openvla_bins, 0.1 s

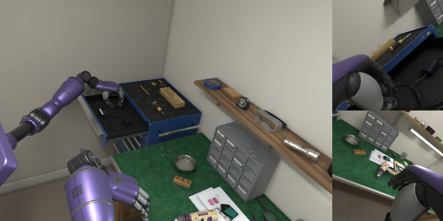R -203 428 1210, -14 83 53, 96 -1 27, 168, tips 26 -19 216, 37 182 218, 7 183 219, -22 184 213, -49 181 180. L -394 -49 2166, 17 76 63, -93 34 -16, 26, tips 27 -55 218, 42 -106 219, 11 -108 220, -18 -75 98, -39 -73 89. Camera 1290, 14 -83 -53

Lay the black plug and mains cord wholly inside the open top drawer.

128 128 128 128 128 128 255 128 128 128 128 128 128 128 128 128 128 128 128 128 128 128 132 140 126 126 131 136 16 128 128 128 128 128 128 128 128 128 128 128 128 128 128 128
